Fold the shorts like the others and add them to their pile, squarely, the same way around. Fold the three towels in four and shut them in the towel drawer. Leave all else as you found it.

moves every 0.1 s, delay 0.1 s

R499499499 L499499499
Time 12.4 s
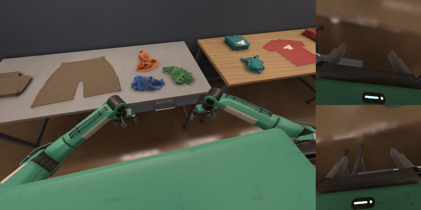C556 R570673343500600500402500479110e640609282 L449676334500600501402500478110e386630265 E488556

E510498
R500499499 E534494
E567489
E599484
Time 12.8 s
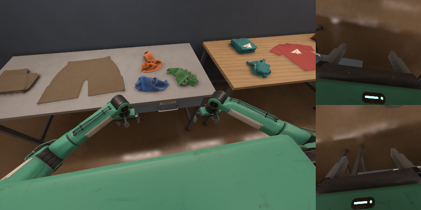C555 R578673337500600500401500486110e643609271 L456676337500600500401500485110e389631274 E492555

E618481
E621480
E606483
E576488
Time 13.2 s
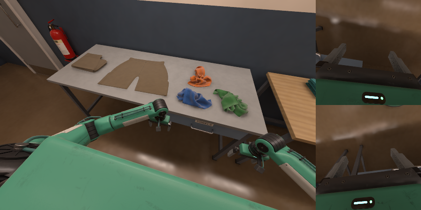C551 R618674289500600500406500534110e644610200 L510677345500600500406500533110e421632320 E520551

hold
hold
hold
hold
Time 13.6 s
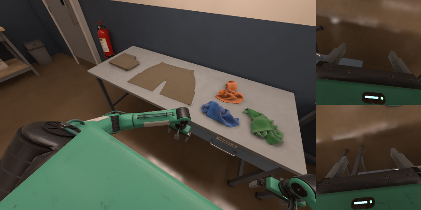C549 R627675264500600500415500552110e635611172 L532678340500600500414500551110e440633334 E531549

hold
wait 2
R492480503500498500460 L494479504502498499460
R486461507500496500460 L489458508504496498460
R482454509500494499463 L486450512505495497460
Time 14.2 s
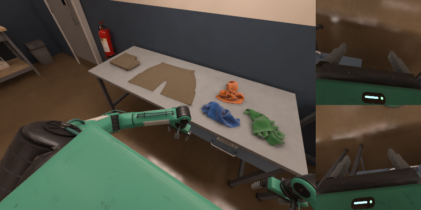C549 R624667265500600501413500550076e636610173 L530669342501600504413500549086e438631336 E532549

R480457509500494500500 L484454514504495497473e487480518
R479462509500495500500 L482459516504495498500e484473523
R478467510499495500500 L481464518505495498500e481469523
R476473511499495500500e503505526 L480470518505495498500e479470519
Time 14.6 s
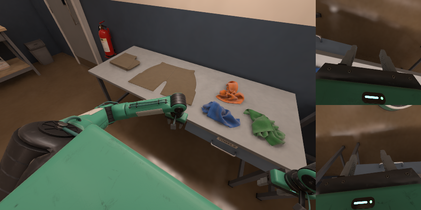C549 R615651269501600500409500542060e638610180 L523651348505599511409500542059e431620344 E532549

R474478511500495500500e507497526 L479475520505495498500e478476512
R472482511500494500500e511491527 L478479523506495498500e477482506
R471483511500494500500e511490530 L476481525506495497500
R468484511500495501500e509491533 L474482528507495497500
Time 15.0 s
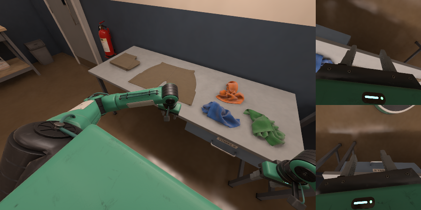C549 R606644273501600500407501536060e641609188 L515643357507598519407499536059e423613347 E532549

R466485511500495501500e508492536 L473482530507495498500
R464487512500495500500e506492540 L472484533507495498500
R462488512500495500500e504491544 L470486535507495498500
R460490512500495500500e503487547 L468488538507495498500
